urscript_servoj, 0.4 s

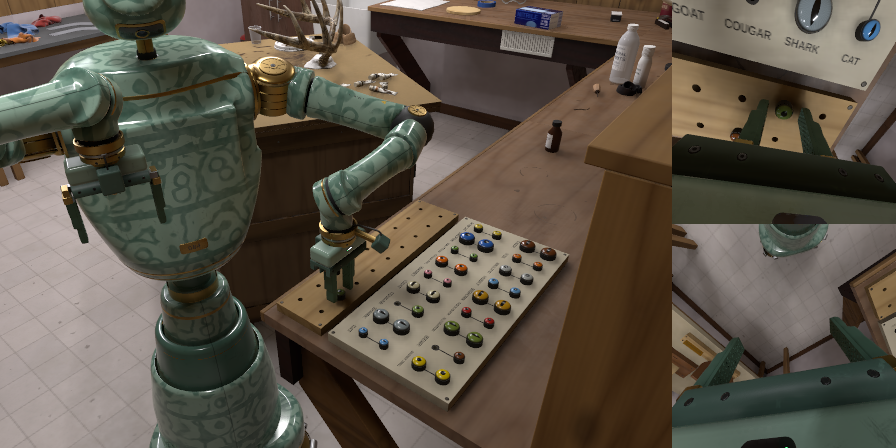R joints 115 38 -85 127 -105 116 -128, 324 -126 236, 0 0 -100, 0 100 0, 110. L joints 75 52 -83 118 -138 106 56, 401 220 20, 0 0 -100, 41 -91 0, 39. Torso joints 380. Base. Camera 1139 -138 699, -76 36 -54, 45 89 -3
servoj([2.0095, 0.6715, -1.4840, 2.2161, -1.8372, 2.0163, -2.2407]) # right
rq_move(0) # right
servoj([1.3095, 0.9081, -1.4555, 2.0521, -2.4171, 1.8449, 0.9775]) # left
rq_move(164) # left
set_torso([0.380])
set_base([0.000, 0.000, 0.0000])

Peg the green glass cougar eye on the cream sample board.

servoj([1.2984, 0.9047, -1.4606, 2.0436, -2.4217, 1.8315, 0.9720]) # left
